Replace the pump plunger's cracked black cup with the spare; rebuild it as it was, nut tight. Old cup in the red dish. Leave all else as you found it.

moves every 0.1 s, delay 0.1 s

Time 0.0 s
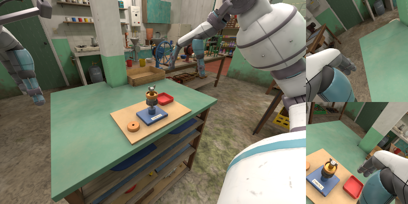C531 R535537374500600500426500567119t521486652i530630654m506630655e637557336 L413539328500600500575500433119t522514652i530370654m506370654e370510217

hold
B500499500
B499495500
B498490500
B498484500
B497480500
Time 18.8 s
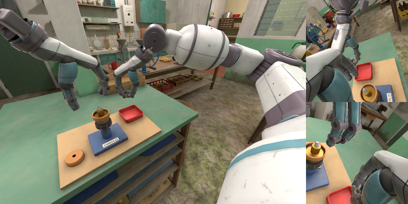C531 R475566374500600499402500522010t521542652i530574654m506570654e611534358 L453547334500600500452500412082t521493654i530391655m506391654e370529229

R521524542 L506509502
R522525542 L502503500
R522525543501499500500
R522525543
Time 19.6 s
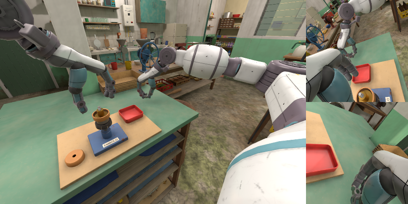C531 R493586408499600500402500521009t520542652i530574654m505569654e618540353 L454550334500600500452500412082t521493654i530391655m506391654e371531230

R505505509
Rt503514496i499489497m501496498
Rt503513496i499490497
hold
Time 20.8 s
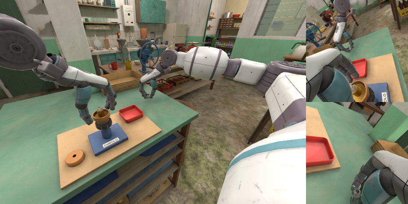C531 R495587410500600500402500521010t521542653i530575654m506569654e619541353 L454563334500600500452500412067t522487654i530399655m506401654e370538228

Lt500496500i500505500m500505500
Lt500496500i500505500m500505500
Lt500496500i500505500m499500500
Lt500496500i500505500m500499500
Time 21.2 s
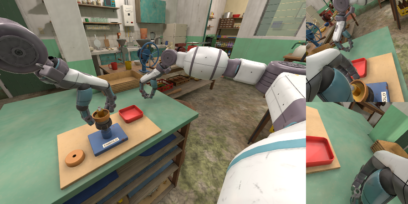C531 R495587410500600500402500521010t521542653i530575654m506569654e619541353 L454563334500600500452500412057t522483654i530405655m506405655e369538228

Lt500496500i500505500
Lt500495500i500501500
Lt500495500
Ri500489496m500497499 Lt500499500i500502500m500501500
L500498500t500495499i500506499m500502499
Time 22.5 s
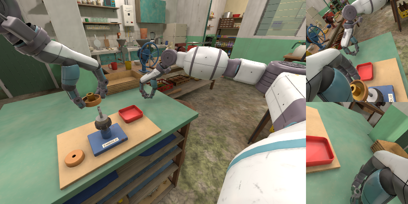C531 R494587410500600500402500521010t521542653i530574654m506570654e618541353 L446545334500600500452500412050t521478653i530408655m506406654e368530225

L446506500e491510480
L448513500e491512479
L455526500e492518481
L465537500e493524483
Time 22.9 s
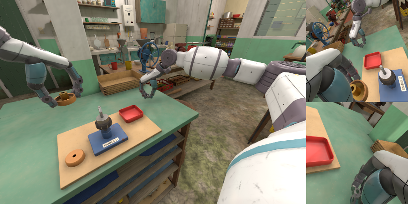C531 R495587410500600500402500521010t521542653i530574654m506570654e619541353 L424549334500600500452500412050t521478653i530408655m506406654e365536216

L478547500e495527487
L489552500e496528488
L496554500e498528491
L500553499e499528492
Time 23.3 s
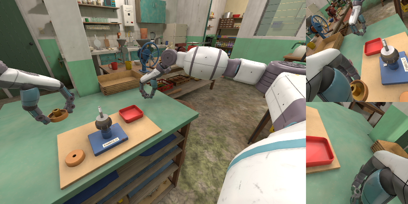C531 R495587410500600500402500521010t521542653i530574654m506570654e619541353 L415569334500600500452500412050t521478653i530408655m506406654e363548211

L501547499e500524494
L500540500e500520494
L500528500
L501519500
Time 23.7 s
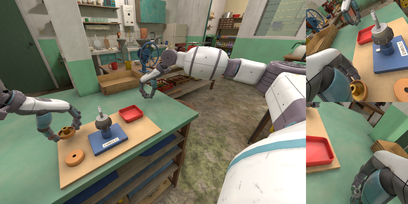C531 R495587410500600500402500521010t521542653i530574654m506570654e619541353 L415588334500600500452500412050t521478653i530408655m506406654e363557209

L501508500
hold
L500499500
hold
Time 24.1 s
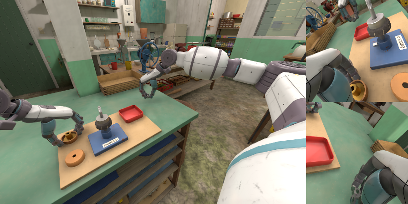C531 R495587410500600500402500521010t521542653i530574654m506570654e618541353 L415592334500600500452500412050t521478653i530408655m506406654e363558209

L500500500t502490499i499508499m500502500
Lt501497500i500503500m500501500
Lt500501500i500499500m500499500
hold
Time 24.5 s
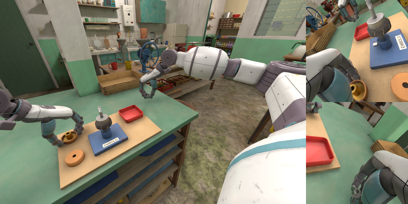C531 R495587410500600500402500521010t521542653i530574654m506570654e618541353 L415592334500600500452500412052t522479653i530407655m506406654e363558209

Lt500501500i500499500m500499500
Li500499500m500499500
Lt500503500i500497500m500497500
Lt500506500i500494500m500494500
Lt500504500m500495500
Lm500498500
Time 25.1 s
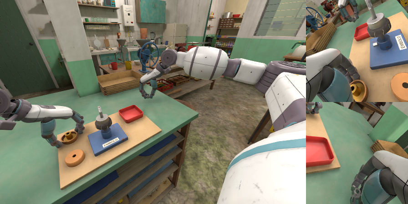C531 R495587410500600500402500521010t521542653i530574654m506570654e618541353 L415592334500600500452500412063t521484653i531401655m506400654e363558209

L500499500i499499500
L500490500
L500478500
L500463500
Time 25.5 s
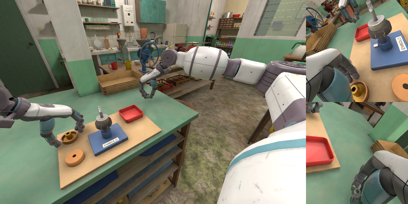C531 R495587410500600500402500521010t521542653i530574654m506570654e619541353 L415587334500600500452500412064t521485653i530400655m506400654e363556209

L500453500e499474505
L500446500e500468507
L502444500e501469507
L508446500e503470511
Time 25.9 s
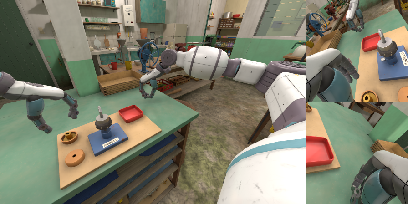C531 R494587410500600500402500521010t521542653i530574654m506570654e618541353 L416566334500600500452500412064t521485653i530400655m506400654e363545212

L517449500
L531458501
L542469501
L551483501
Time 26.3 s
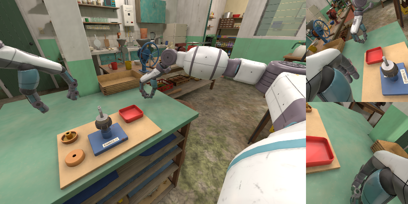C531 R495587410500600500402500521010t521542653i530574654m506570654e618541353 L428547334500600500452500412064t521485653i530400655m506400654e366534219

L554492500e510484521
L553499500e510486520
L548502500
L533509500
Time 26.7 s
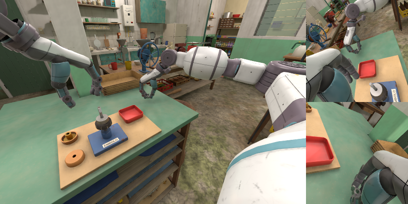C531 R494588410500600500402500521010t521542653i530574654m506570654e618541354 L449546334500600500452500412064t521485653i530400655m506400654e370529228

L517513500
L505510500
hold
L500500500500500500500
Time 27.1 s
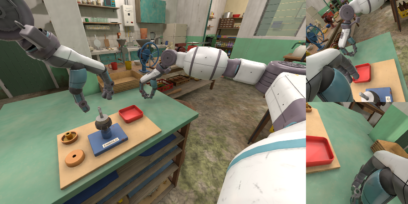C531 R495588410500600500402500521010t521542653i530574654m506570654e619541353 L454550334500600500452500412064t522485653i530400655m506400654e371530229

hold
hold
hold
L499508500t500498500i500502500m500501501
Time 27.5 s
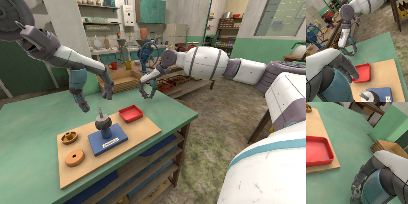C531 R494588410500600500402500521010t521542653i530574654m506570654e618541353 L454550334500600500452500412064t522485653i530400655m506400654e371530230

L500517500t500495500i500505500m500504501
L500525500t500495500m500505500
L500528500t500495500i500505500m500506500
L499528500t500496500i500505500m500506500e497513496
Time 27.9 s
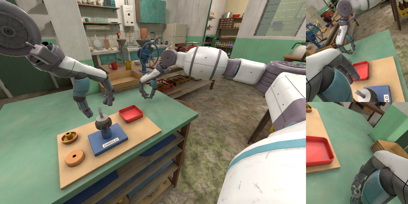C531 R494588410500600500402500521010t521542653i530574654m506570654e618541353 L454559334500600500452500412054t522480653i529405655m506405655e370536229

L500524500t500496500i500506500m500505500
L500517499t500496500i500506500m500505500
L500511499t500496500i500506500m500505500
Lt500496500i500506500m500505500
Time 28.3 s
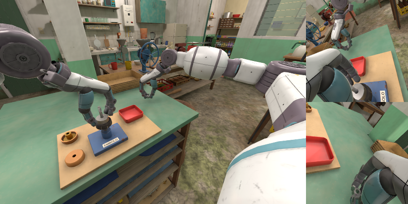C531 R495587410500600500402500521010t521542653i530574654m506570654e618541353 L454567334500600500452500412043t522475653i529412655m506412655e369540228

L500501500t499495500i500506500m500505500
Lt499495500i500501500m500506500
Lt500495500m500500499
Lt500499499i500503499m500501499
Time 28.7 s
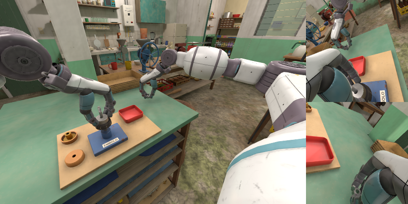C531 R495587410500600500402500521010t521542653i530574654m506570654e618541353 L454567334500600500452500412036t521471654i530415655m506415655e369540228

Lt501494499i500507499m500503499
Lt501489498i500511498m500506499
Lt501488497i500511497m500506498
Lt501487497i500511497m500506498
L499499500
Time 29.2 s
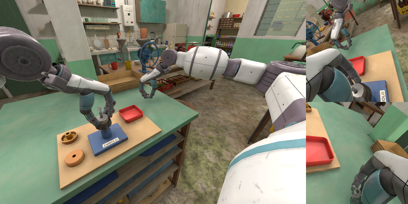C531 R495587410500600500402500521010t521542653i530574654m506570654e618541353 L454567334500600500452500412033t522470653i530417655m506416654e369540228

L499493500
L500485500
L500477500
L499472499t500489498i499509498m501504499
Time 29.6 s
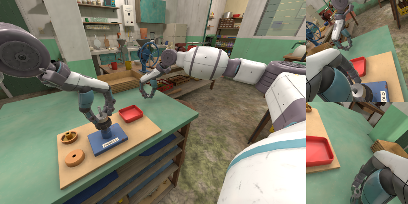C531 R495587410500600500402500521010t521542653i530574654m506570654e618541353 L454563334500600500452500412032t522470653i530417655m505416654e370537228

L499469499t500491498i499507498e502480501
L498469501t500490498i499508498
Rt501514496i499488496m501497499 L489470510t500489498i499509498m500505499
L477475520t500487497i500510497m500506498
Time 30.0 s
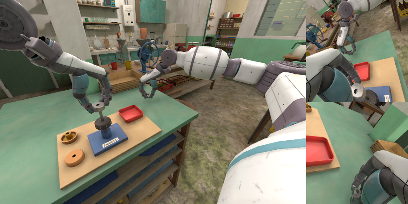C531 R495587410500600500402500521010t521542653i530574654m506570654e618541353 L453551335500600500452500412033t522470653i530417655m506416655e371530230

L468489530t500491498i500507498m500504498
L463506534t500490498i500508498e504505509
L465524532t500488498m501504499e502514507
L471536526t501486497i499509498e501521506
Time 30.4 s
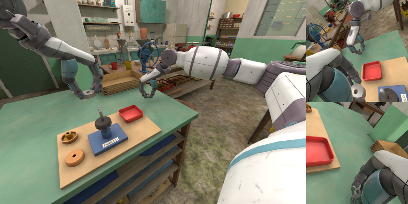C531 R495587410500600500402500521010t520541653i530574654m506570655e618541353 L440548347500600499452500412033t522470653i530418654m505416654e373532234

L481548517e498528500
L490552509m500505498e497529497
L497556502e496531493
L500556500e497530493
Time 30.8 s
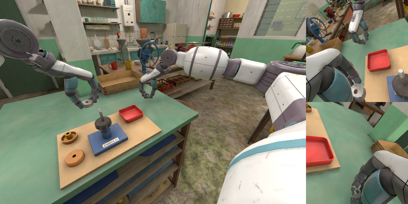C531 R495587410500600500402500521010t520541653i530574654m506570655e619541353 L433568354500600500452500412032t522470653i530418655m506416654e372544233

L500549500e498526494
L500541500e499523495
L500530500e499517496
Rt503514496i499489496 L501520500e500511498
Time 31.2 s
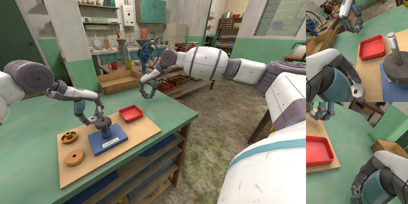C531 R495587410500600500402500521010t520541653i530574654m506570655e619541353 L433588354500600500452500412032t522470653i530418655m505416654e371554231

L500510499e500505499
hold
L500500500
hold
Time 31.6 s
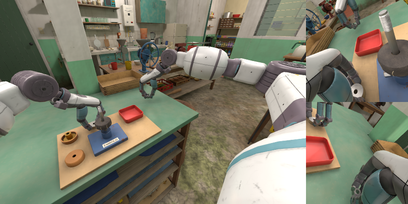C531 R495587410500600500402500521010t521541653i529574654m506570655e618541353 L433592354500600500452500412032t522470653i530418655m505416654e371555231

Lt500490498i500507498m501504499
Lt500497500i500502500m500501500
Lt500501500i500499500m500499500
hold
Li500499500m500499500
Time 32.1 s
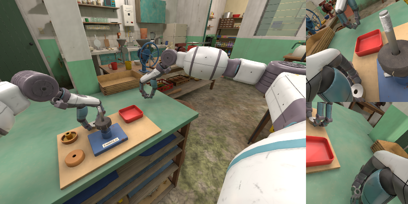C531 R495587410500600500402500521010t521541653i529574654m506570655e618541353 L433592354500600500452500412035t521472653i530417655m505415655e371555231

Lt500501500i500499500m500499500
Lt500503500i500497500m500497500
Lt500507500i500491500m500492500
Lt500509500i500489500m500490500
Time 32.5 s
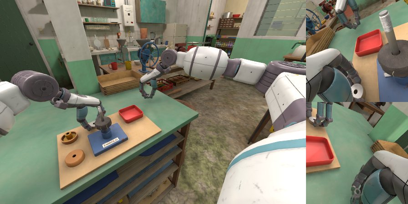C531 R495587410500600500402500521010t521541653i529574654m506570655e618541353 L433592354500600500452500412039t521473653i530414655m505413655e371555231

Lt500510500i500488500m500489500
Rt504514496 Lt500510500i500489500m501490500
Lt500511500i500489500m501489500
Lt500510500i500490500m500490500
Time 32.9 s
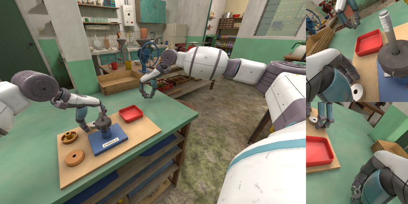C531 R495587410500600500402500521010t521541653i529574654m506570655e618541353 L433592354500600500452500412066t521485653i530399655m506399655e371555231

Lt500506500m500493500
hold
hold
L500498500
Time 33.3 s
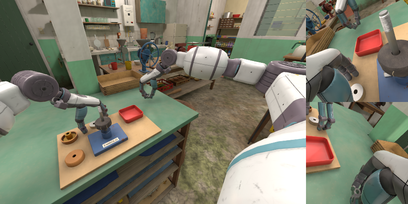C531 R495587410500600500402500521010t522541653i529574654m506570655e618541353 L433592354500600500452500412081t521493653i530391655m506391655e371555231

L500490500
L500478500
L500462500
L500450500e501472505
